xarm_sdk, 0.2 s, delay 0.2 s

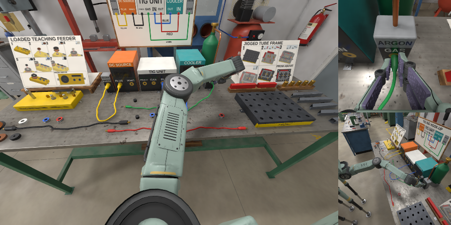R 844 -521 82, 68 -15 -72, -22 -98 0, 15. Base. Camera 235 -25 500, 68 -21 -70, -30 -95 0
arm.set_servo_cartesian([843.6, -521.0, 82.3, 179.9, -44.3, -12.4])
arm.set_gripper_position(103)
base.move(0.0, 0.0, 0.0)

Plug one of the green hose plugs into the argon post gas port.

arm.set_servo_cartesian([840.5, -519.9, 83.2, 179.8, -44.7, -12.4])
arm.set_gripper_position(210)
